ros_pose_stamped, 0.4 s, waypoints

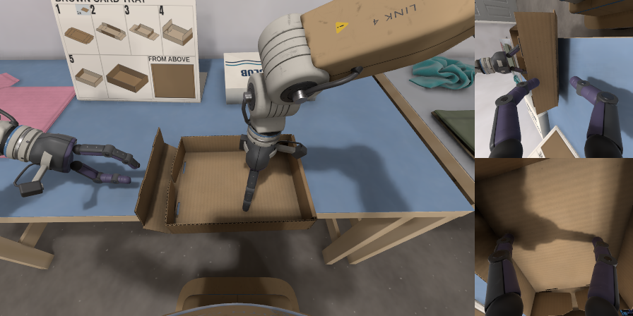R 376 -35 816, 1 7 -100, -97 23 0, 126, tips 0 -75 146, 0 74 147. L 351 231 878, 4 -82 -57, -1 57 -82, 50, tips 0 35 146, 0 -32 146. Base. Head 0 52. Camera 109 2 1236, 61 0 -79, 0 -100 0
right_pose: {position: {x: 0.3760, y: -0.0346, z: 0.8158}, orientation: {x: -0.621, y: 0.783, z: 0.023, w: 0.026}}
right_gripper: {position: 0.1261}
right_thumb: {thumb_x: 0.0000, thumb_y: -0.0749, thumb_z: 0.1464}
right_index: {index_x: 0.0000, index_y: 0.0739, index_z: 0.1473}
left_pose: {position: {x: 0.3508, y: 0.2311, z: 0.8784}, orientation: {x: -0.013, y: 0.887, z: -0.462, w: 0.014}}
left_gripper: {position: 0.0505}
left_thumb: {thumb_x: 0.0000, thumb_y: 0.0351, thumb_z: 0.1458}
left_index: {index_x: 0.0000, index_y: -0.0320, index_z: 0.1462}
base: {forward: 0.0000, left: 0.0000, turn_left: 0.000}
head: {pan: 0.001, tilt: 0.906}

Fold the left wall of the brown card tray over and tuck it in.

right_pose: {position: {x: 0.3736, y: -0.0347, z: 0.8081}, orientation: {x: -0.624, y: 0.781, z: 0.028, w: 0.020}}
right_gripper: {position: 0.1175}
right_thumb: {thumb_x: 0.0000, thumb_y: -0.0669, thumb_z: 0.1484}
right_index: {index_x: 0.0000, index_y: 0.0688, index_z: 0.1483}
left_pose: {position: {x: 0.3514, y: 0.2279, z: 0.8696}, orientation: {x: -0.012, y: 0.897, z: -0.441, w: 0.013}}
left_gripper: {position: 0.0387}
left_thumb: {thumb_x: 0.0000, thumb_y: 0.0290, thumb_z: 0.1456}
left_index: {index_x: 0.0000, index_y: -0.0266, index_z: 0.1461}
base: {forward: -0.0002, left: 0.0000, turn_left: 0.000}
